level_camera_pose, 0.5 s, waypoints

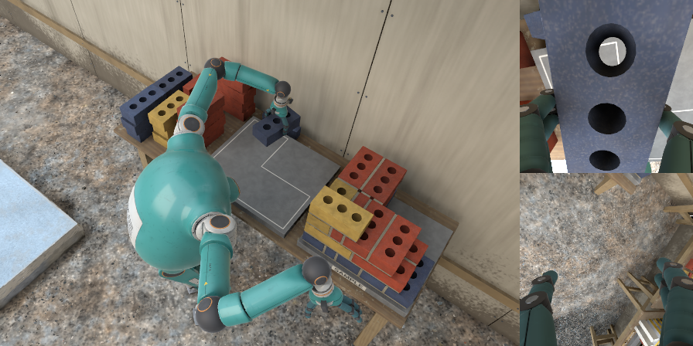R 255 1237 412, 33 93 -16, 93 -35 -11, 126, tips 0 -75 146, 12 74 147, -12 74 147. L 132 1506 1401, -5 100 5, 65 7 -76, 96, tips 0 60 146, 12 -53 147, -12 -53 147. Base. Camera 1704, 3 80 59, 100 -4 0
R564809353533593484593465489126t500500500i500500500m500500500 L533877600495600505565507424096t500500500i500500500m500500500 B500500500

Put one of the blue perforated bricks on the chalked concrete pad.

L524897598495600504579507439082t500461497i500532497m500532497
